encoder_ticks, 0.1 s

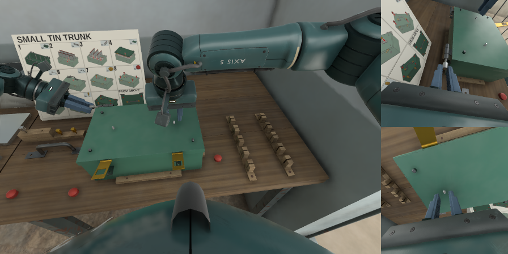R joints 98 9 -96 95 -97 81 -99, 451 48 948, 26 4 -97, -12 99 0, 22. L joints 73 56 -83 53 143 -82 81, 540 343 903, 8 -82 -57, -100 -9 0, 12. Torso joints 361. Base. Head 0 48. Camera 108 0 1287, 67 0 -74, 0 -100 0
3165,2146,950,3134,939,2971,921,22,2878,2686,1103,2649,3673,1114,2975,12,361,0,0,2048,2048,2595

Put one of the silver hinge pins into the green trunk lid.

3164,2146,950,3134,939,2971,921,22,2875,2686,1106,2672,3670,1133,2989,0,361,0,0,2048,2049,2595
